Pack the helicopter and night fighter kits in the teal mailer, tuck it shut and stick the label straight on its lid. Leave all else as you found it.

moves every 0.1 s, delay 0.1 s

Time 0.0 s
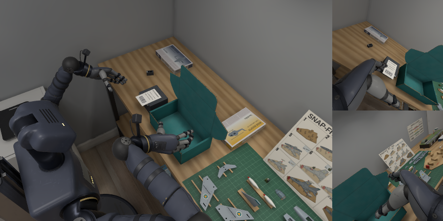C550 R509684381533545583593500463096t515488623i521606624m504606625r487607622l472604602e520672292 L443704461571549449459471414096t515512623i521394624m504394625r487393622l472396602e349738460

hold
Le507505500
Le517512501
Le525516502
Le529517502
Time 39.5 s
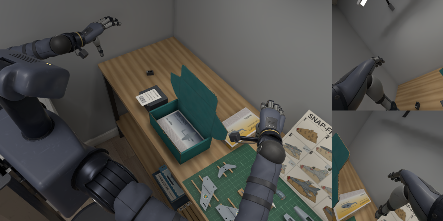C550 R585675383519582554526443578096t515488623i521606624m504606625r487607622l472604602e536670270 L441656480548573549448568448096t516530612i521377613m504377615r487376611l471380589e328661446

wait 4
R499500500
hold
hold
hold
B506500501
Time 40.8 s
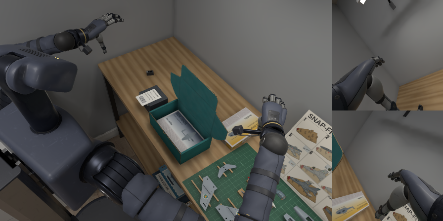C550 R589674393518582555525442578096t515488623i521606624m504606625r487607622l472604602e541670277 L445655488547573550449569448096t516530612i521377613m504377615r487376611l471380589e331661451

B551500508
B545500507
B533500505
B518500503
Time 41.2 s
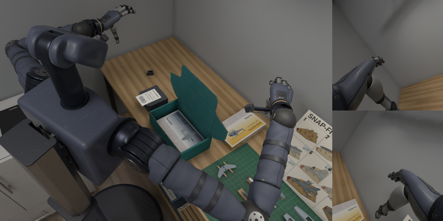C550 R602675415517582554524443579096t515488623i521606624m504606625r487607622l472604602e554670297 L456656507546573550450568446096t516530612i521377613m504377615r487376611l471380589e342661467

B505500507
B500500520
R497497498 B499500536
R499500503 L498500501 B499500543
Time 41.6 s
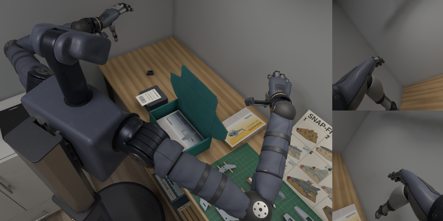C550 R600675423514582556520442579096t515488623i521606624m504606625r487607622l472604602e559670305 L450655509544573552452568445096t516530612i521377613m504377615r487376611l471380589e341661468

R500501505 L499502504 B500500536
B500500519
R501500497 L502499498
hold
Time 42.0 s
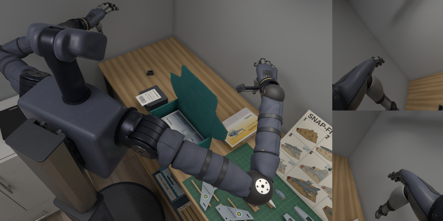C550 R593675439510582556513443581096t515488623i521606624m504606625r487607622l472604602e564670319 L436656511539573556458568440096t516530612i521377613m504377615r487376611l471380589e330661458

hold
hold
hold
hold
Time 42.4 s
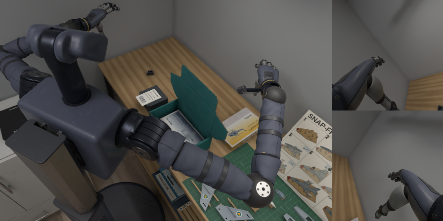C550 R594675438510582556513443581096t515488623i521606624m504606625r487607622l472604602e563670318 L437656511539573556457568441096t516530612i521377613m504377615r487376611l471380589e331661458

hold
hold
Rt500498500i500503499m500501500
Rt500491496i500511495m500507497r500504498l500501499
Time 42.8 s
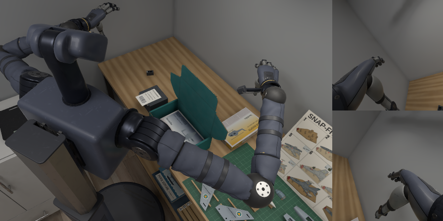C550 R594675437510582556513443581096t515488623i521606624m504606625r487607622l472604602e563670318 L437656510539573556457568441096t516530612i521377613m504377615r487376611l471380589e331661458

Rt500484491i500516491m500511493r500511494l499507496
Rt501480486i500519485m500519486r500515490l499511492
Rt502484487i500515488m500514489r500515489l498518484
Rt501491492i500510491m500511492
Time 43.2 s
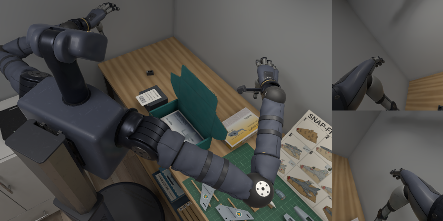C550 R594675438510582556513443581096t516469612i521623614m504622615r487619614l471612597e563670318 L437656510539573556457568441096t516530612i521377613m504377615r487376611l471380589e331661458

Rt497497497i500504495m500506495r500508493l499508492
Rt498499499r500506495
Rl499504495
R499506499501498499500l499503496
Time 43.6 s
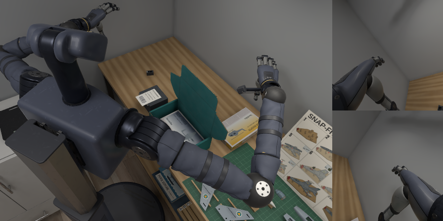C550 R594675438510582556513443581096t514464607i521629607m504630609r487630605l470622587e563670318 L437656511539573556457568441096t516530612i521377613m504377615r487376611l471380589e331661458

R499513497501494499500
R498526495501488498500
R497539493501483498500
R496546493499480498500
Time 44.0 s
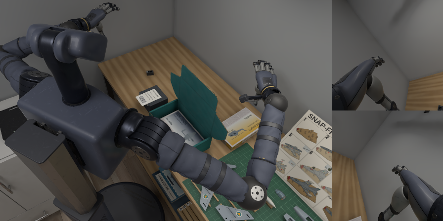C550 R593683436504581559501441581096t515464607i521629607m504630608r487631605l470623586e561678319 L437656510539573556457568441096t516530612i521377613m504377615r487376611l471380589e331661458

R496547493496479498500
R495546494491480497500
R494544495487481497500
R495542495485482496500
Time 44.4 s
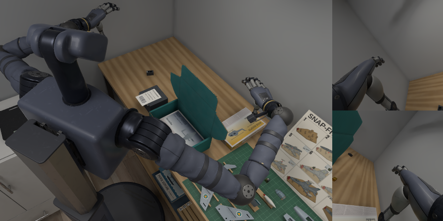C550 R590704433490586550474449582096t515464607i521629607m504630608r487631605l470623586e558690327 L437656510539573556457568441096t516530612i521377613m504377615r487376611l471380589e331661458

R495540495484484495500
R495538496484485495500
R495535496484486494500
R496527497487490495500
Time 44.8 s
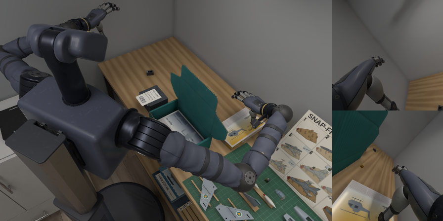C550 R588722430487596526451471582096t515464607i521629607m504630608r487631605l470623586e561690337 L437656510539573556457568441096t516530612i521377613m504377615r487376611l471380589e331661458

R498517498492494496500
R499508498496497498500
hold
R500500500
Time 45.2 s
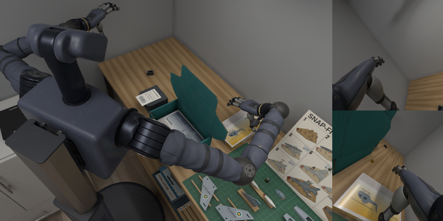C550 R587729429490599514443483580096t515464607i521629607m504630608r487631605l470623586e562690342 L437656511539573556457568441096t516530612i521377613m504377615r487376611l471380589e331661458

hold
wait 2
R502506502498500498500
R504513504496500497500
R506520505494500495500
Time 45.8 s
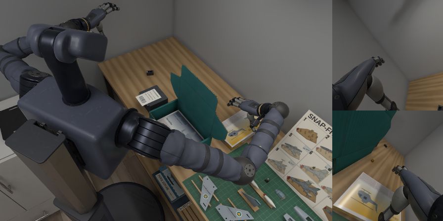C550 R587730429491599513443484580096t515464607i521629607m504630608r487631605l470623586e562690343 L437656510539573556457568441096t516530612i521377613m504377615r487376611l471380589e331661458

R508525506492500494500
R507526505493500495500
R504524503495500496500
R501522502496500496500
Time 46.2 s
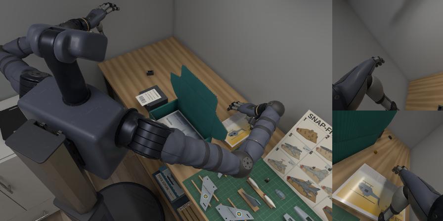C550 R591740431498600502442497581096t515464607i521629607m504630608r487631605l470623586e561691350 L437656511539573556457568441096t516530612i521377613m504377615r487376611l471380589e331661458

R501519500497500497500
R500516500
R500511500499500499500
R500506500
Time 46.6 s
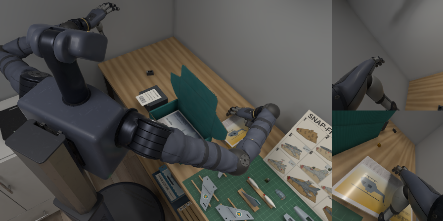C550 R591749431501600498442502581096t515464607i521629607m504630608r487631605l470623586e560694353 L437656510539573556457568441096t516530612i521377613m504377615r487376611l471380589e331661458

hold
hold
hold
Rt500505504i500495504m500495504r500495504l502495506
hold
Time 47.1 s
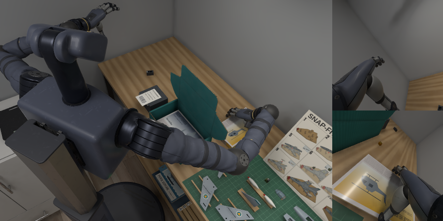C550 R591750431502600497442503581096t515464607i521629607m504630608r487631605l470623586e560694353 L437656510539573556457568441096t516530612i521377613m504377615r487376611l471380589e331661458

Rt500504504i500496504m500495504r500495504l501495505
Rt500503503i500497503m500496504r500495504l500495505
Ri500497503m500496504r500496504l500495504
Rt500502502i500495504m500495504r500496504l500495504
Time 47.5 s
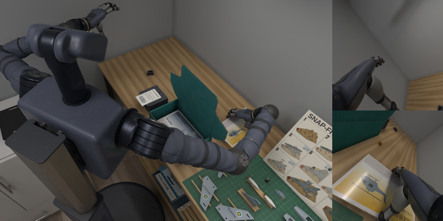C550 R591750431502600497442503581096t515469611i521625611m504624613r487625610l472615595e560694353 L437656510539573556457568441096t516530612i521377613m504377615r487376611l471380589e331661458

Rt500498498i500501500m500494504r500495504l500495503
Rt500502501i500498501m500499500r500495503l500503498
Rt500512507i500494503m500498500
Rt501523511i500488505m500497500r500497501
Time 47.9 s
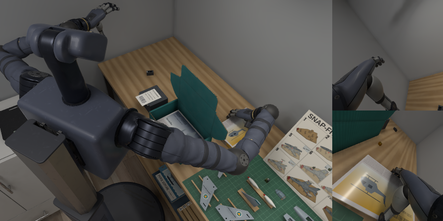C550 R591750431502600497442503581096t515468611i521623613m504620617r487620614l472610598e560694353 L437656511539573556457568441096t516530612i521377613m504377615r487376611l471380589e331661458

Rt501524511i500488505m500493502r500495502
Ri500488505m500491503r500494502l500499501
Rt500522509i500487506m500491503l500498501
hold
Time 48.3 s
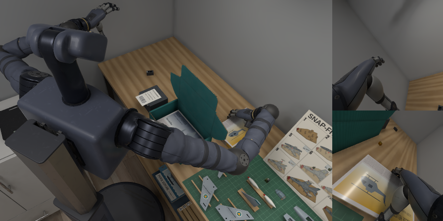C550 R591750431503600497442504581096t515473615i521620615m504619617r487619614l472613596e560694353 L437656510539573556457568441096t516530612i521377613m504377615r487376611l471380589e331661458

hold
R499496500t500521508i500488505
R499488500
R499474501502502500500e506490490
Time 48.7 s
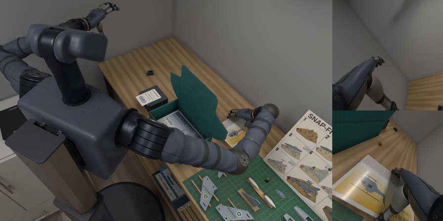C550 R591749431502600497442504581096t515474615i521618616m504618617r487618614l472612596e560694353 L437656511539573556457568441096t516530612i521377613m504377615r487376611l471380589e331661458

R499461501503504501500t501524508i500488505m500492503r500499501l500498502
R497451503505505503500t501515503i500493503m500496502r500501500l500497503
R495446505507506503500t500511502i500495502m500497502r500500501
R495455505506506502500t499480494i500508499m500502502r500497502l500495503
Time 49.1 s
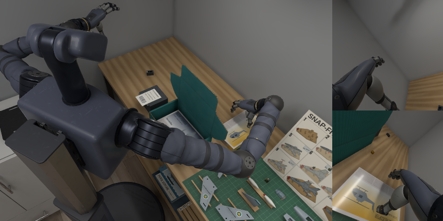C550 R590731432500600502447498585091t516501624i521604622m504609621r487615616l472610598e563689348 L437656510539573556457568441096t516530612i521377613m504377615r487376611l471380589e331661458

R497478502t499484498i500505500m500502502r500497503l500493504
Ri500502501m500500502r500497503l500494504
Rt500501501m500496503r500496503l500498502
R500500500t500506502i500498502m500495502r500494503
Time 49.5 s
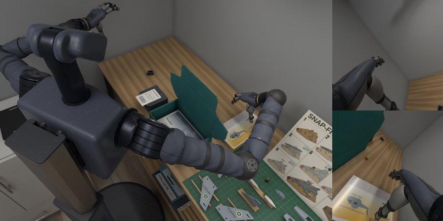C550 R589722433499600506450494587096t515486622i521609622m504610623r488612619l472604603e564686345 L437656510539573556457568441096t516530612i521377613m504377615r487376611l471380589e330661458

Rt500499499i500504498m500504498r500502498l501505497
Rt500488494i500512492m500510493r500509494l500515488
Rt502479488i500519485m500520487r500520486l498518484
Rt502479486i500517486m500514489r500515489
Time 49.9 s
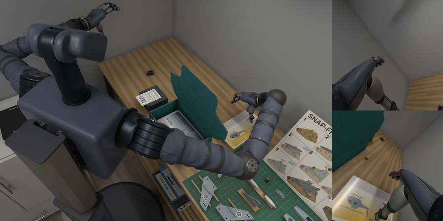C550 R589722433499600506450494587096t515481620i521615619m504615620r488615616l472612597e564686345 L437656510539573556457568441096t516530612i521377613m504377615r487376611l471380589e331661458

Rt500487489
Rt498495495m500506495r500505495
R500500500t498498497i500501499
hold
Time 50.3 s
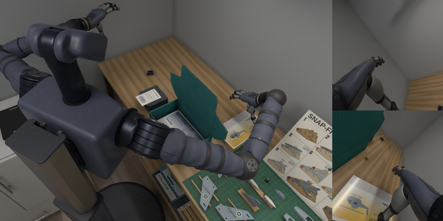C550 R589722433499600506450494587096t516464608i521629608m504628610r487629606l471620590e564686345 L437656510539573556457568441096t516530612i521377613m504377615r487376611l471380589e331661458

hold
R500506498500499500500
R501513495499498500500l499503497
R501521491498497500500
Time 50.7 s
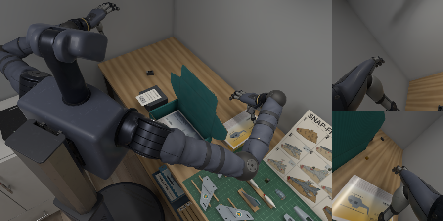C550 R589724433499600506450494586096t515464606i521630607m504630608r487631604l471620589e564686345 L437656511539573556457568441096t516530612i521377613m504377615r487376611l471380589e331661458

R501527489498496500500l499503496
R502532488497496499500l499503496
R502532490497496499500
R501529493498497499500
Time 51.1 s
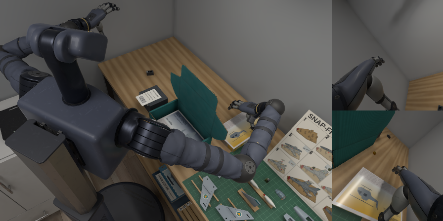C550 R590736428500600502445498583096t515464606i521630607m504630608r487631604l470622587e562689344 L437656510539573556457568441096t516530612i521377613m504377615r487376611l471380589e330661458

R500524496498498499500
R500521498498499499500
R499519500498500499500
R500515500498500498500
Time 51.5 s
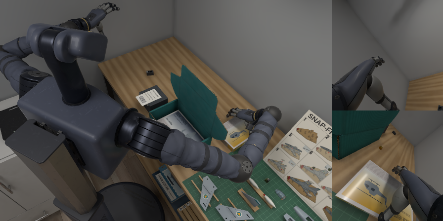C550 R590747426501600499442501582096t515464606i521630607m504630608r487631604l470623586e561692346 L437656510539573556457568441096t516530612i521377613m504377615r487376611l471380589e330661458

R500510500
R500505500
R500502500499500500500
R500500500
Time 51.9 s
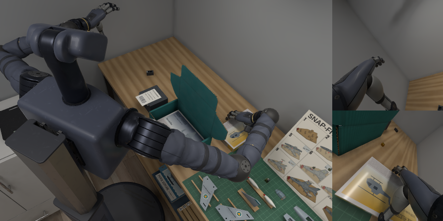C550 R590750426502600498442503582096t515464606i521630607m504630608r487631604l470623586e560694347 L437656510539573556457568441096t516530612i521377613m504377615r487376611l471380589e330661458

hold
Rt500504504i500496504m500496504r500496504l502495505
Rt500505505i500495505m500495505r500495505l502495506
Ri500494504m500495504l501495505
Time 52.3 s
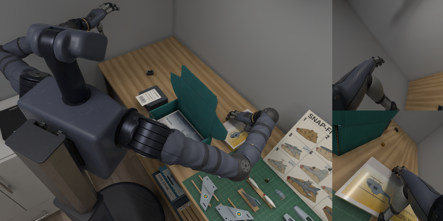C550 R590750426502600497442504582096t515465608i521628609m504628610r488629606l471619590e560694347 L437656511539573556457568441096t516530612i521377613m504377615r487376611l471380589e331661458

Rt500503503i500493505m500494504r500495504l500495505
Rt500503502i500499501m500494504r500495504
Rt500504502m500495504r500495504l500496504
Rt500498498i500501499m500498502r500495504l500495504
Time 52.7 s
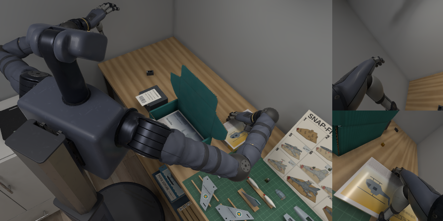C550 R590750426502600497442504582096t515469612i521624613m504622616r488622612l472613596e560694347 L437656511539573556457568441096t516530612i521377613m504377615r487376611l471380589e330661458

Rt500506503i500494503m500498500r500495503l500501499
Rt500515508i500489505m500496500r500497501
Rt501523511i500486506m500493501r500495502
Rt501521510
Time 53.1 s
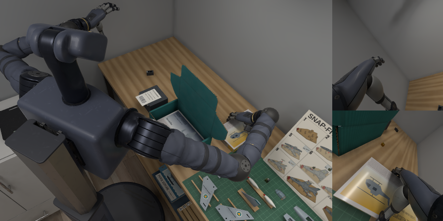C550 R590750426502600497442504582096t515471613i521620614m504620616r488620614l472611597e560694347 L437656510539573556457568441096t516530612i521377613m504377615r487376611l471380589e330661458

Rm500493502
Rt500519508i500488505r500495502
Rm500492503
Rt499518507
R499500500
R499496500
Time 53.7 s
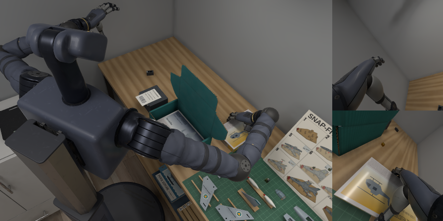C550 R590750426502600497442504582096t516473615i521620614m504619617r487619614l472612597e560694347 L437656510539573556457568441096t516530612i521377613m504377615r487376611l471380589e331661458

R500489500501501500500
R500474501502502501500t499516507r501495502l500501499
R499460503504503501500
R498450505505505502500
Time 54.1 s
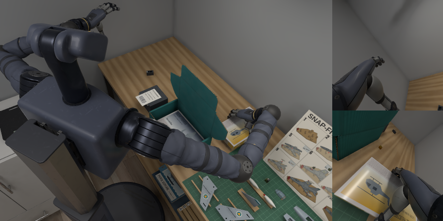C550 R590742427501600499444502583096t516473615i521620614m504619617r488619614l472612597e561692346 L437656511539573556457568441096t516530612i521377613m504377615r487376611l471380589e331661458

R496446506506507503500t498516506r500495502
R495444508506507503500e507483489
R495445509506507503500
R495445510506507503500t497514506m501492502r500494503
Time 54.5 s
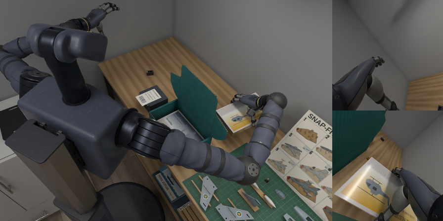C550 R588719430498600507453493588096t516474615i521620614m504619617r488619614l472611598e564686341 L437656510539573556457568441096t516530612i521377613m504377615r487376611l471380589e331661458

R494445511507507503500
R493445511507507503500
R492445510506507503500
R491445508506507503500t497513505r501493503
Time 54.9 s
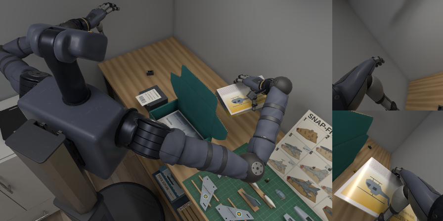C550 R585695435495598517463482591096t515473615i521619614m504619617r488619614l472611597e566680340 L437656510539573556457568441096t516530612i521377613m504377615r487376611l471380589e331661458

R489446507507507502500
R485447506507507503500
R482448504507507503500
R479450502507507503500t497512505m500491503r500492503
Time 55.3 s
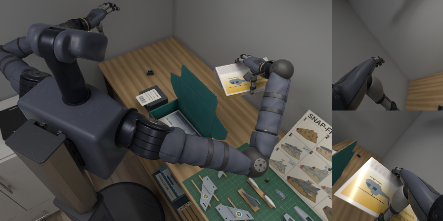C550 R579671439494596528474472592096t515473615i521619614m504619617r488619614l472611597e568675342 L437656510539573556457568441096t516530612i521377613m504377615r487376611l471380589e331661458

R477455500507506503500
R481468499505504502500e502490496
R488481498503503501500e501494495
R494491499502502501500t497511504i500489505
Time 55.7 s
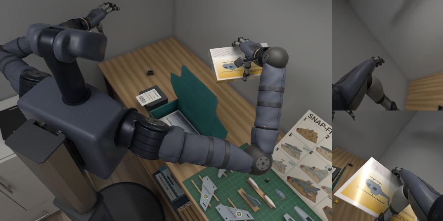C550 R571654439493593536482463591096t515473615i521619615m504619617r488618615l472612597e569670342 L437656511539573556457568441096t516530612i521377613m504377615r487376611l471380589e331661458

hold
hold
hold
hold
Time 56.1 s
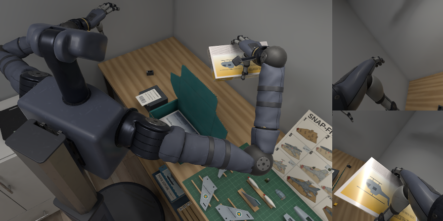C550 R570652439493592537484462591096t516474615i521619615m504619617r488618615l472612597e569670341 L437656511539573556457568441096t516530612i521377613m504377615r487376611l471380589e330661458

B492500499
B480500498
B466500497
B455500496
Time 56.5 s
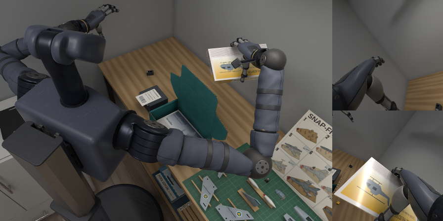C550 R568653435493593537484462591096t516474615i521619615m504619617r488618615l472612597e567670338 L436657507539574555457568440096t516530612i521377613m504377615r487376611l471380589e329661455

B446500495
Rt496510504i500488505m500490503r501491504 B442500494
B441500494
B444500494
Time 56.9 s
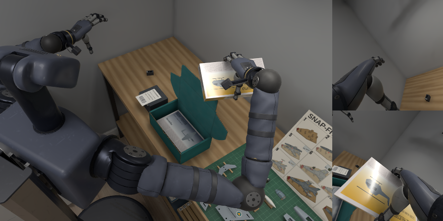C550 R557652410494592538485462591096t516474615i521619615m504619617r488618615l472612597e557670316 L426655484540573555456568441096t516530612i521377613m504377615r487376611l471380589e320661436

B451500495
B461500496
Rr501490504 B473500497
B488500498
